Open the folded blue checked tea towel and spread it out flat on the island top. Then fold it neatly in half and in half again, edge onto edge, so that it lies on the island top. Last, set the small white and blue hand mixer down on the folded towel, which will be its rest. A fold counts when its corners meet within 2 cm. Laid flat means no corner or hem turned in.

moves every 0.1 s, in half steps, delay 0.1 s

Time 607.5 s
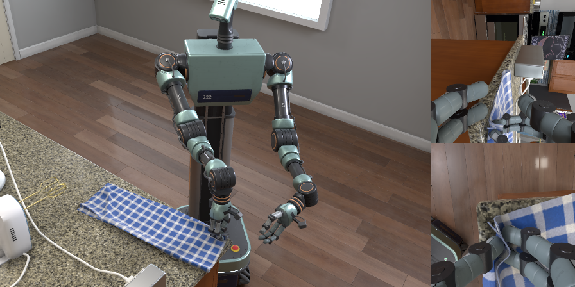C534 R522781521503600492442495419000t500492646i512507647m488505646e493731601 L559774516428524434480403486028t500523645i512478646m488478646e589754633

R499490507
hold
hold
hold
hold
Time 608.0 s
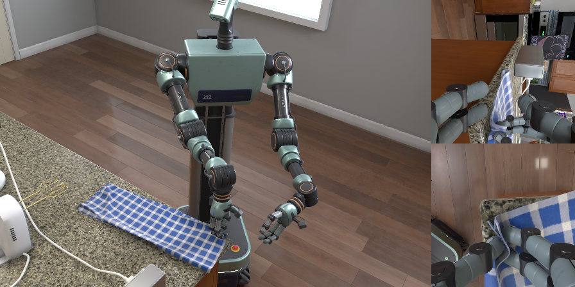C534 R522780522503600492442495419000t500492646i512507647m488505646e494731602 L559774516428524434480403486028t500523645i512478646m488478646e589754633

hold
R498498501
hold
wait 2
R486484503498504496500
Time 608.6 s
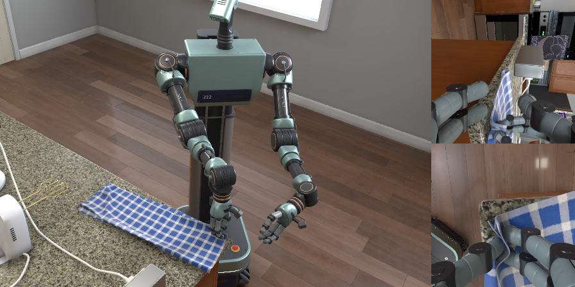C534 R522780521503600492442495419000t500492646i512507647m488505646e494731601 L559774516428524434480403486028t500523645i512478646m488478646e589754633

R470470503497508493500
R457458503496512491500
R450450502495516489500
R445444502492518488500
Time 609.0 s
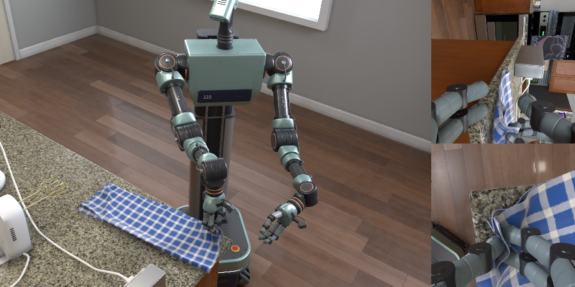C534 R516773521507599488436496423000t500493646i512507647m488505646e491735602 L559774516428524435480403486028t500523645i512478646m488478646e589754633

R446444504491518486500
R445444502489520487500
R445446500489522487500
R443446501488524488500
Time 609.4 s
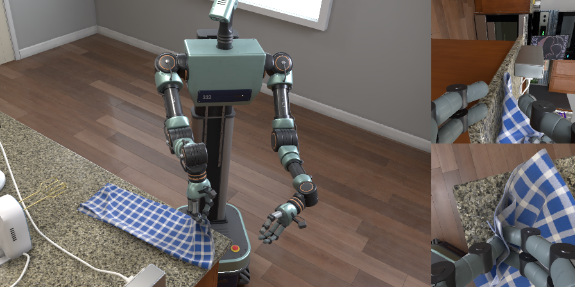C534 R504761521515597479425497434000t500493646i512507647m488505646e483740603 L559774516428524435480403486028t500523645i512478646m488478646e589754633

R444448503488524490500
R444446503487524491500
R443446501484526490500
R444450503484526490500
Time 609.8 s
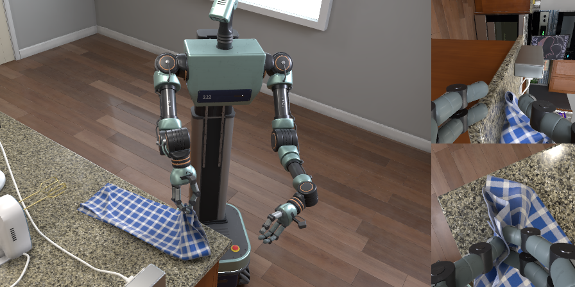C534 R492750521517593467414498449000t500493646i512507647m488505646e473743603 L559774516428524435480403486028t500523645i512478646m488478646e589754633

R444452503485526492500
R441452502486526494500
R441456502486526494500
R441460502487528495500
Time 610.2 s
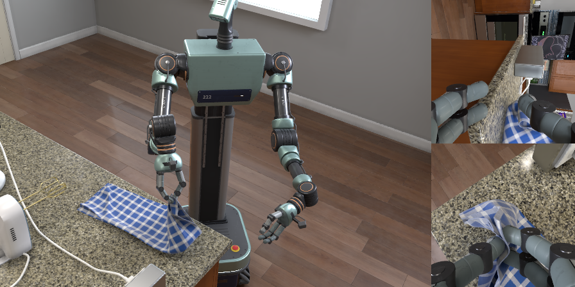C534 R480740520515587454406498467000t500493646i512507647m488505646e463744604 L559774516428524435480403486028t500523645i512478646m488478646e589754633

R438460501488530497500
R439464503488528497500
R438464501488528497500
R438468501488528499500
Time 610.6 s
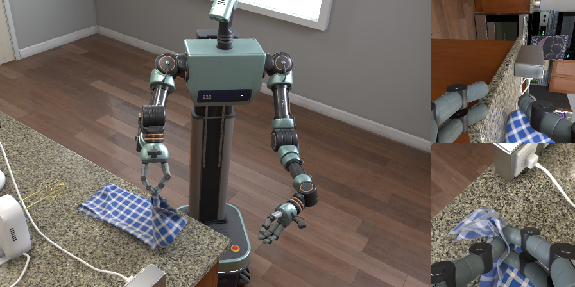C534 R466732520506582443401499488000t500493646i512507647m488505646e453744604 L559774516428524435480403486028t500523645i512478646m488478646e589754633

R441466502488528499500
R453474503491524500500
R463478502493518499500
R479486502496510500500
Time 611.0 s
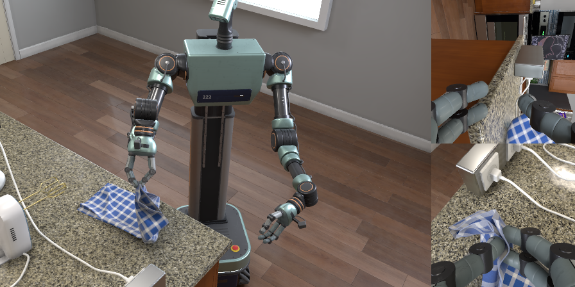C534 R454726520495578437400500507000t500493646i512507647m488505646e445742605 L559774516428524434480403486028t500523645i512478646m488478646e589754633

R495494503
hold
hold
hold
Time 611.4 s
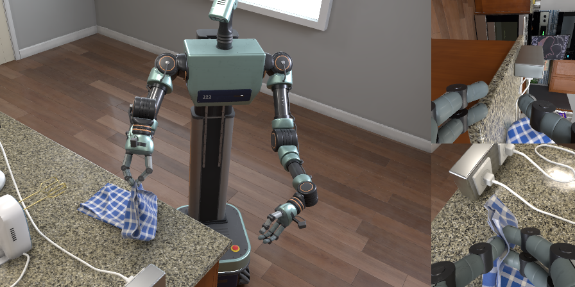C534 R452725519494577436400500510000t500493646i512507647m488505646e443742605 L559774516428524434480403486028t500523645i512478646m488478646e589754633

hold
R504498503
hold
hold
